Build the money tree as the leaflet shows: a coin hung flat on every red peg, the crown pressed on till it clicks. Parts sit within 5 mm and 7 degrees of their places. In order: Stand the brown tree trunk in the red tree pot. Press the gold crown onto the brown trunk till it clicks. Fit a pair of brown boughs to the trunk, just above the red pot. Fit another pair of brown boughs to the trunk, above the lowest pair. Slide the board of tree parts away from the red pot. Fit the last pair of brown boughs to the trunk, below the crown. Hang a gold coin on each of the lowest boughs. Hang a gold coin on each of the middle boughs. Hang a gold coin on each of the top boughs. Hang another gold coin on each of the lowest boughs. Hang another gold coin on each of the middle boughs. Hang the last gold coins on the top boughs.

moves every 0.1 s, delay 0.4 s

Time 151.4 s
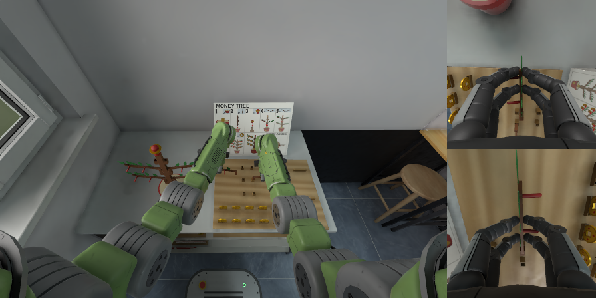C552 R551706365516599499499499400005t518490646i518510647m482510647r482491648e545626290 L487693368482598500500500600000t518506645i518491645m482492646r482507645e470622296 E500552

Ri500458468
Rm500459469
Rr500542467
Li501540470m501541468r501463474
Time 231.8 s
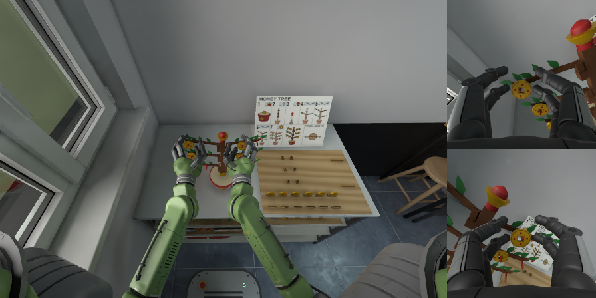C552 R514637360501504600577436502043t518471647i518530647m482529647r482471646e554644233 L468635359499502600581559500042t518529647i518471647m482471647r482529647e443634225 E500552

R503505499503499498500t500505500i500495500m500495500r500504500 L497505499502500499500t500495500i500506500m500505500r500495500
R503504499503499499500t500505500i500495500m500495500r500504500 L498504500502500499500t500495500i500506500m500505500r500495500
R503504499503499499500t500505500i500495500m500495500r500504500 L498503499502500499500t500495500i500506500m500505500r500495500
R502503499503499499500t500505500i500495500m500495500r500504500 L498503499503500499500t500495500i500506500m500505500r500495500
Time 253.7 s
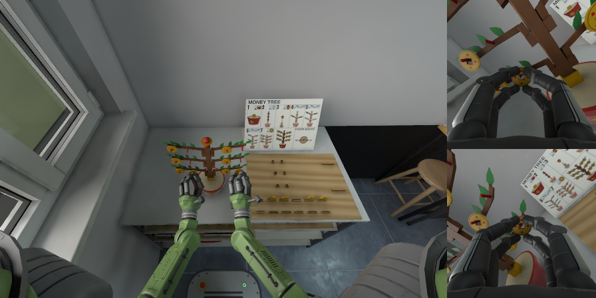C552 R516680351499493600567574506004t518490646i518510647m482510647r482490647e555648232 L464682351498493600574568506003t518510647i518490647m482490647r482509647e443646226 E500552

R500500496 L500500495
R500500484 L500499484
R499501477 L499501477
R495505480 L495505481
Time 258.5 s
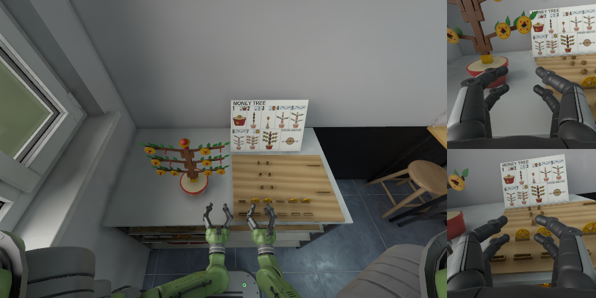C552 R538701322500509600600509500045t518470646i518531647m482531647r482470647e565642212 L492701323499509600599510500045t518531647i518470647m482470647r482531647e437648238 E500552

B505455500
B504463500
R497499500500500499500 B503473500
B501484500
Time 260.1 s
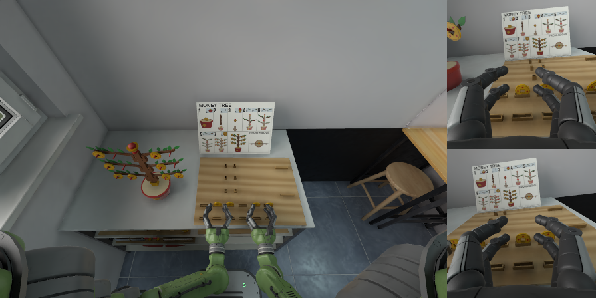C552 R538701322500509600600509500045t518470646i518531647m482531647r482470647e564642212 L491701322499509600599510500045t518531647i518470647m482470647r482531647e436648238 E500552

R500519516500500503500 L500519516
R500515515 L500515514
R500510511 L500510510
R500506508499500500500 L499506508
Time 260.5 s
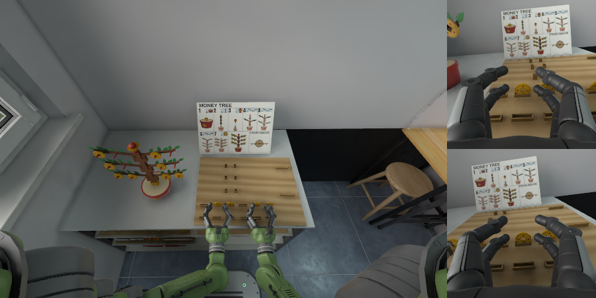C552 R538704324499508600600510500045t518470646i518531647m482531647r482470647e562643214 L492704325499509600599510500045t518531647i518470647m482470647r482531647e439648239 E500552

R500504507 L499504507
R499502504 L500502504
R500501501
hold
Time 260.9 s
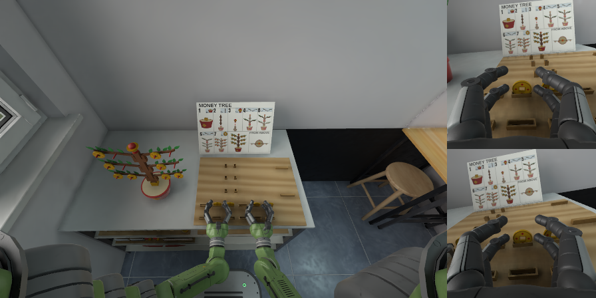C552 R538710329499508600599513500045t518470646i518531647m482531647r482470647e555646221 L491710330499509600599510500045t518531647i518470647m482470647r482531647e446649241 E500552

hold
hold
hold
Rt500504500i500495500m500495500r500505500 Lt500495500i500505500m500505500r500494500
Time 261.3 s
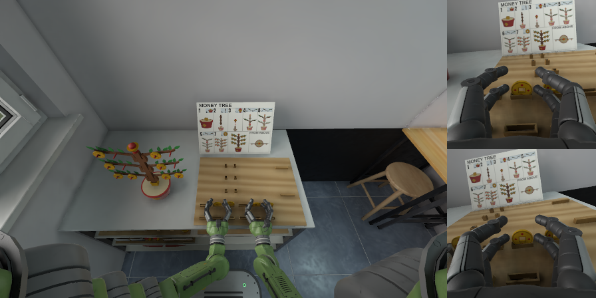C552 R538711332499509600599513500045t518470646i518531647m482531647r482470647e554647223 L492712332499509600599510500045t518531647i518470647m482470647r482531647e449649243 E500552

R500500499 L501500499
Rt500504500i500495500 Lt500498499i500502499m500503499r500498499
R500499499t500506498i500489497m500489497r500510497 L500499500t500492498i500511497m500512497r500489497
R500494499t500514495i500478492m500477492r500523492 L500494500t500486496i500520494m500522493r500479493
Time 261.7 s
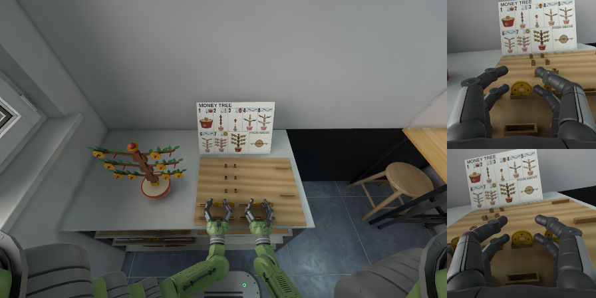C552 R538711332499509600599513500045t518470646i518531647m482531647r482470647e554647223 L492712332499509600599510500045t518531647i518470647m482470647r482531647e448649242 E500552

R500488499t500518493i500473488m500471488r500530488 L500488499t500482494i500525491m500528490r500473490
R499483498500500501500t500495503i500509503m500500501r500501501 L499483497500501500500t500505502i500492503m500500501r500499501
R499479497501502502500t500488505i500518507m500500501r500500501 L497479497501502502500t500512504
R497476497503505505500 L493476500501506505500
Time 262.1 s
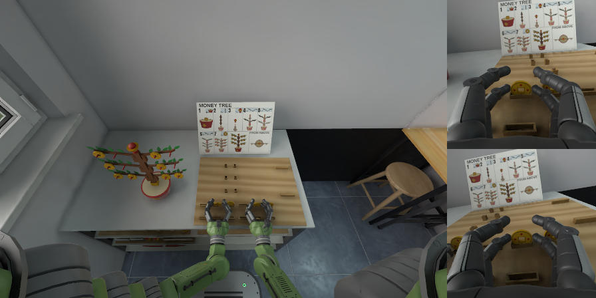C552 R538711332499509600599513500033t518475646i518524646m482526647r482474646e554647223 L492712332499509600599510500034t518525646i518475646m482474647r482526646e448649243 E500552

R494476497504508509500 L489475502502509507500m500502499
R491477498503509510500 L487477503503510508500i500498500
R490479498501509508500m500497500r500503500 L488480503503509507500r500497499
R491483498500508506500m500497499 L490485502502507506500m500503499
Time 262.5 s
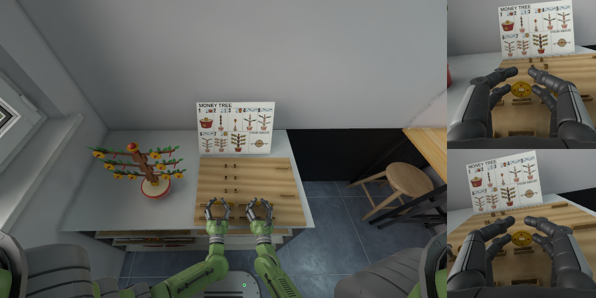C552 R538706332500509600599514499014t518482644i518512643m482526647r482474647e557645218 L492706332500509600599511499015t518517645i518486644m482474647r482526647e442648239 E500552

R493488498500505504500m500496499r500503499 L494490501502504504500
R496494499 L497494501501502502500r500497499
R499498499500501500500r500504499 L499498500m500504499r500496499
Rm500496499r500504499
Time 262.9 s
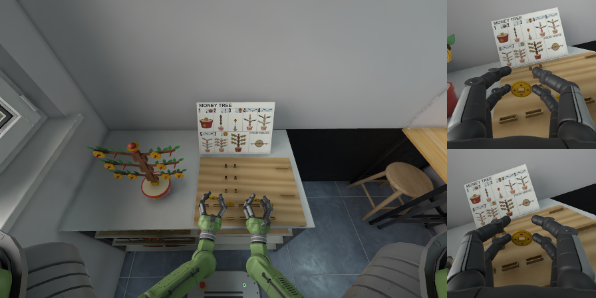C552 R536696331510506599596526489034t518475647i518525647m482527647r482473647e565644220 L488696333511507599597521487034t518525647i518475647m482473647r482527648e434646229 E500552

Lr500496499
Rr500505499 Lm500504499r500495498
Rm500495499 B500502500
Lm500505499 B499508500
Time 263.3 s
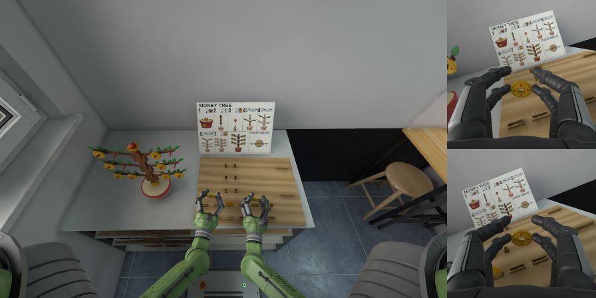C552 R534692330516507599594530483034t518475647i518525647m482526647r482473647e567644222 L486692333516507598595526482034t518525647i518475647m482473647r482526647e433645225 E500552

B498519500
Rr500505499 Lr500495499 B497531499
Rr500506499 Lm500506499 B496542499
Rm500494498 B495550499
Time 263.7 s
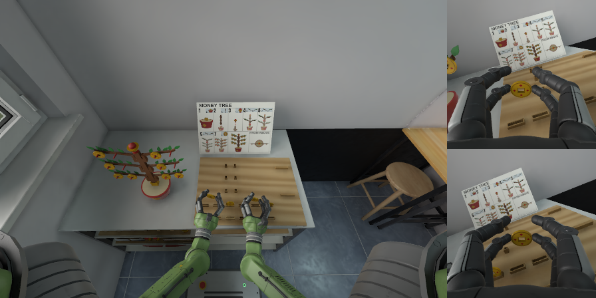C552 R534692330516507599594530483034t518475647i518525647m482526647r482474647e567644222 L486692333516507598595526482034t518525647i518475647m482473647r482526646e432645225 E500552

Rr500506498 B494557500
Lm500506498 B494560500
Lm500507498r500494499 B494561499
Rm500494499r500506499 B494560499
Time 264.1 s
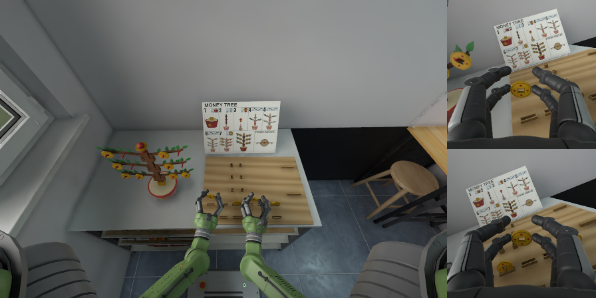C552 R532692330516507599594530483034t518475647i518525647m482526647r482474647e562644222 L484692333516507598595527483034t518525647i518475647m482473647r482526646e427645224 E500552

Rr500507499 B494556499
Rm500493499 B495551499
R501500500 Lr500493499 B496544499
Lm500507499 B497534500
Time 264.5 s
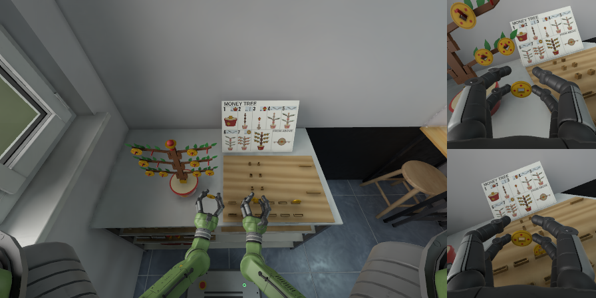C552 R534692330516506599594530483034t518475647i518525647m482526646r482474646e565644222 L486692333516507598595526483034t518525647i518475647m482474647r482526646e430645225 E500552

Rr500507498 B497523500
Lr500492499 B498512500
Rm500492498
Rr500507498
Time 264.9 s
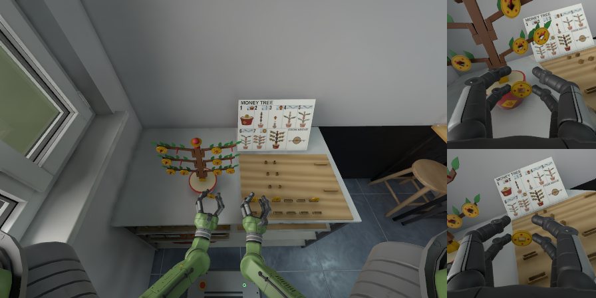C552 R534692330516506599594530483034t518475647i518525647m482526647r482474647e569644223 L486692333516506598595526482034t518525647i518475647m482474646r482526647e434645225 E500552

Lm500508498
Rr500508498 Lr500492498
hold
Rm500491498
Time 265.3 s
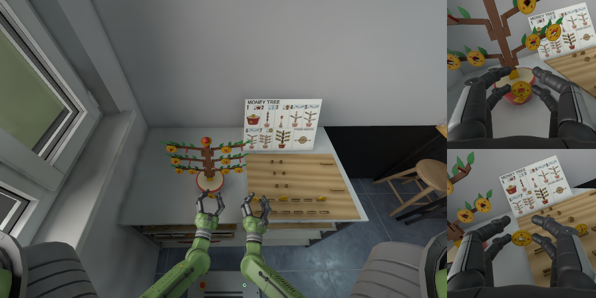C552 R535692330516506598594530483034t518475647i518525647m482526647r482474647e569644222 L487692333516506598595526482034t518525647i518475647m482474647r482526647e434645226 E500552

hold
Lr500491498
Lm500509498
Lr500491497
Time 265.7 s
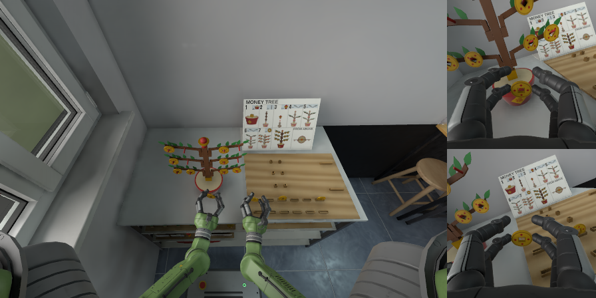C552 R533692330516507599594530483034t518475647i518525647m482526647r482474647e567644222 L485692333516507598595526483034t518525647i518475647m482474647r482526647e432645225 E500552

hold
Rr500509498
Rm500490497
R498497501500500501500 L498497500500500501500
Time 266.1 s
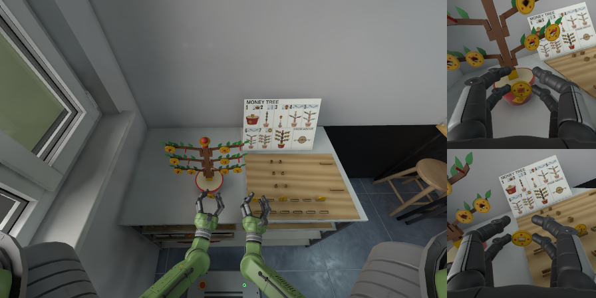C552 R534692330516506599594530483034t518475647i518525647m482526647r482474647e567644222 L486692333516507598595526483034t518525647i518475647m482474647r482526647e433645225 E500552

R497491502501499503500 L496492501501499503500
R494483504502498507500 L492484502502498506500m500510498
R491476506503497510500 L487476504503497509500m500510497
R486467509504495513500r500510498 L482468505504495511500
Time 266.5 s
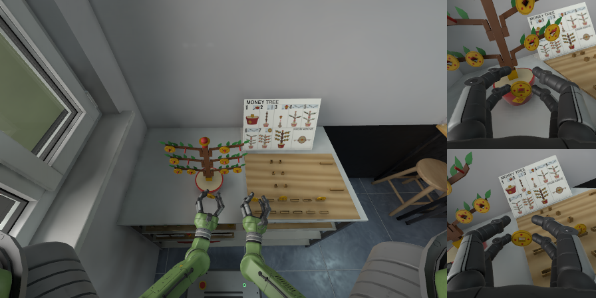C552 R534692330516506599594530483034t518475647i518525647m482526647r482474647e567644222 L486692333516507598595526483034t518525647i518475647m482474647r482526647e433645225 E500552

R483459511504494516500 L479460506504494514500
R482454513504494518500 L477456507504493516500r500490497
R482455513504494518500 L476456507504493516500
R484459511503494517500m500490498 L479460506504494515500
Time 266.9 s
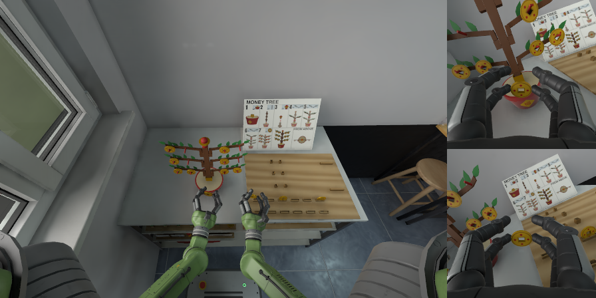C552 R531685332513505599591539486034t518475647i518525647m482525646r482474647e568643221 L482686334513506599593534486034t518525647i518475647m482474647r482526647e431643222 E500552

R487465509502494514500 L482466505503495512500
R489474507502496510500r500511497 L487475504502496509500m500510498r500490498
R493482505502497507500 L491483503501497506500
R496490503501498504500 L495490502501498504500
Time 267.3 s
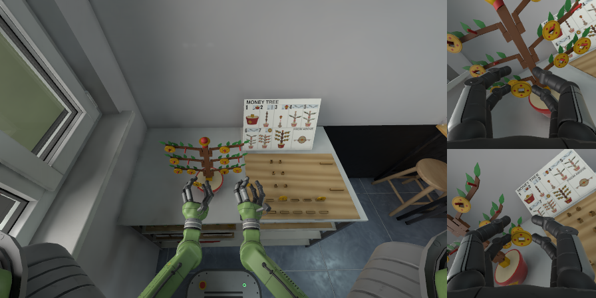C552 R524669336504502600581558495034t518475647i518525647m482525646r482474647e568642219 L474671337505503600585552495034t518525647i518475647m482474646r482526646e431640215 E500552

R499496501 Lm500511497
Rr500511497
Lr500489497
hold
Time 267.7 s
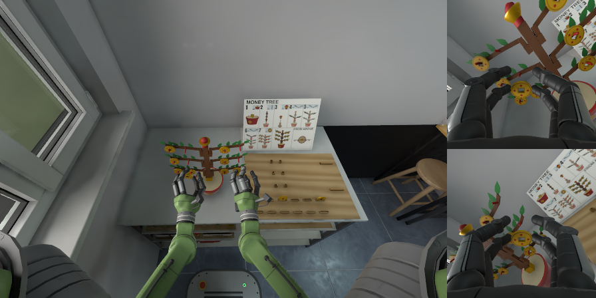C552 R518655340497499600568573503034t518475647i518525647m482526647r482474647e567642218 L466657339498500600575566502034t518525647i518475647m482474647r482526647e432637212 E500552

hold
R500500507499499501500m500489497 L500500507499499501500
R500500515498499502500 L500501515498499502500
R501501521497498502500r500512497 L500501522497499503500
R501501524496498503500 L500501525497499503500m500511497
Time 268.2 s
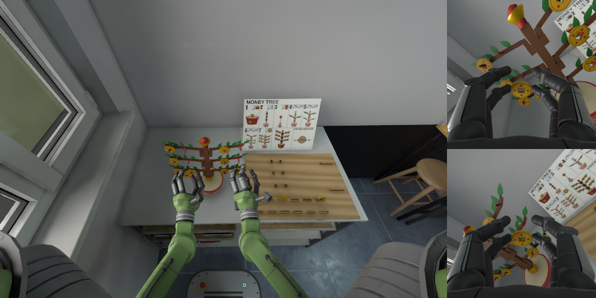C552 R518654341496499600567574503034t518475647i518525647m482526647r482474647e567642218 L466656340497499600574567503034t518525647i518475647m482475647r482526647e432637212 E500552

R500501520497498502500 L500501521497499503500r500488497
R500500514 L500501515
R500500510 L500501510
R500499508 L499500509
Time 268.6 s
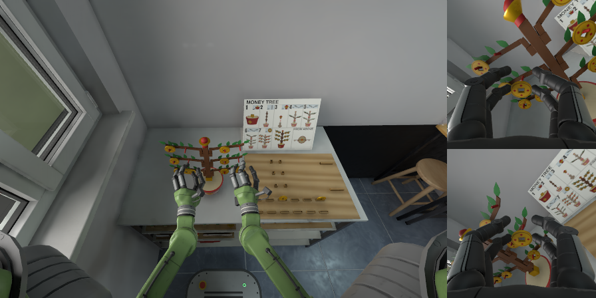C552 R518655346494501600566575503034t518475647i518525647m482526647r482474647e563643220 L466657345496501600572569502034t518525647i518475647m482474647r482526647e435639215 E500552

R500501507 L500501507
R500502506m500488497 L500502506
R500501504 Lm500512497
L500500501
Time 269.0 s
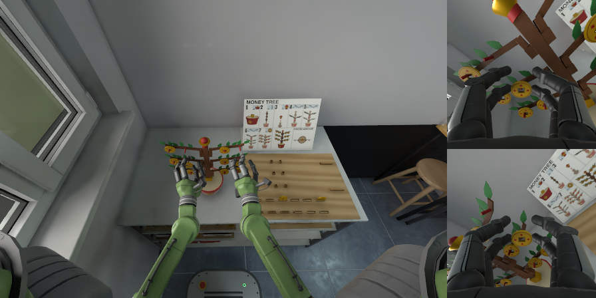C552 R518655353493504600564577502034t518475647i518525647m482526647r482474647e558644223 L466657352495504600570571501034t518525647i518475647m482474647r482526647e439640220 E500552

R500500499m500488496
hold
Lr500487497
hold
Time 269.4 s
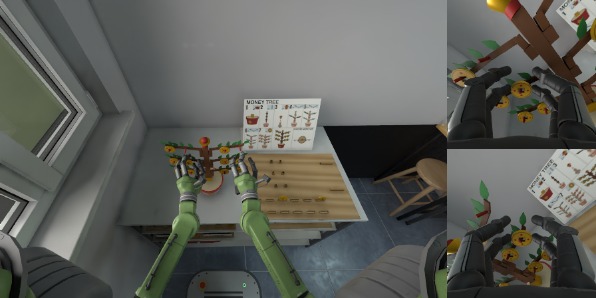C552 R518655356493504600564577502034t518475647i518525647m482526647r482474647e557645225 L466658355495504600570571501034t518525647i518475647m482474647r482526647e441641223 E500552

L500499499
Rm500488497r500513497
hold
hold
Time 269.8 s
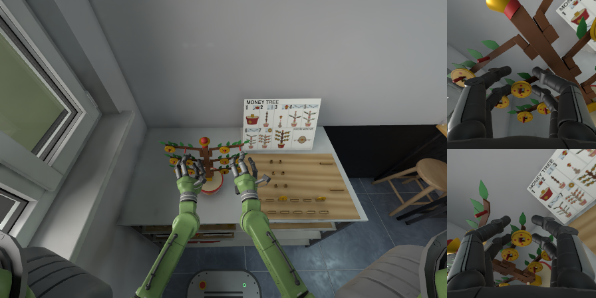C552 R518656356493504600564577502034t518475647i518525647m482525646r482474647e557645225 L466658355495504600570571501034t518525647i518475647m482475647r482526647e441641223 E500552

Rt500494500i500506500m500494498r500507497 Lt500506500i500494500m500506498r500493498
Rt500493500i500507500m500497498r500504498 L500500499t500507500i500493500m500503498r500496498
Ri500506500m500498498r500503498 Lm500502498r500497498
Rm500498499r500501499 Lm500502498r500498498
Rm500499499r500500499 Lm500501499r500500499
Rm500500499r500499499 Lm500500499r500501499
Rm500501500r500499500 Lm500499500r500501500
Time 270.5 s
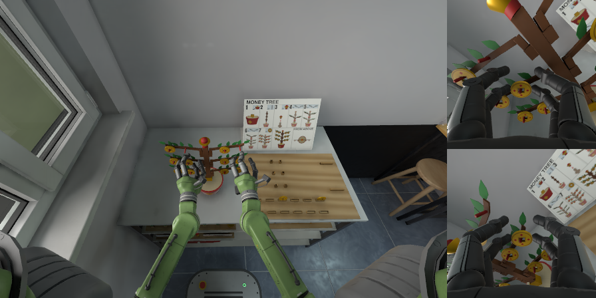C552 R518656356493504600564577502043t518470647i518529647m482526646r482474646e557645225 L466658355495504600570571501043t518530647i518471647m482474646r482526647e441641222 E500552

Rm500502501r500498500 Lr500502500
Rm500503501r500497501 Lm500497501r500503501
Rm500503501r500496501 Lm500496501r500504501
Rm500503501 Lm500496501
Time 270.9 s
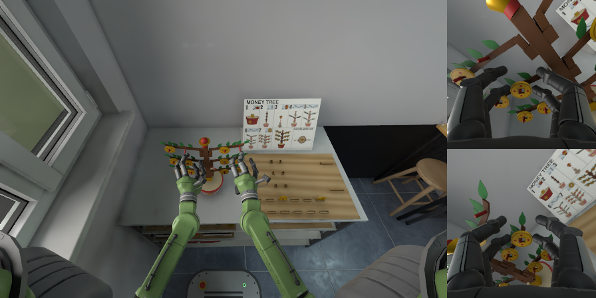C552 R518656356493504600564577502048t518468647i518532647m482527645r482473645e557645225 L466658355495504600570571501048t518532647i518468647m482473645r482527645e441641222 E500552

hold
R500500494t500505500i500495500m500495500r500504500 L500499493t500495500i500505500m500504501r500496501
R499501483501500500500m500495500 L500500483501500500500
R498502480502501500500t500505500i500495500m500495500r500504500 L499501480502501499500t500495500i500505500m500505500r500495500
